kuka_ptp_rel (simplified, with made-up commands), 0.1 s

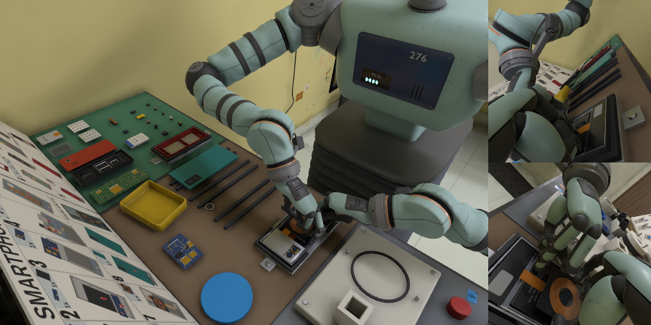R joints 66 43 -61 115 83 -68 21, 424 1 25, 0 0 -100, 21 98 0, 29, tips 13 12 91, 13 71 92, 5 37 56. L joints 24 39 -34 129 67 -53 4, 383 21 26, 14 -44 -89, -38 81 -45, 0, tips 19 -36 68, 15 -36 103, 5 -37 63. Torso joints 162. Base. Camera 804 197 537, -56 -52 -64, -69 73 1

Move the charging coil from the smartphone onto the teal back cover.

R: GRIP(14.1)
L: SET_index({index_x -1.0, index_y -1.1, index_z 1.1})
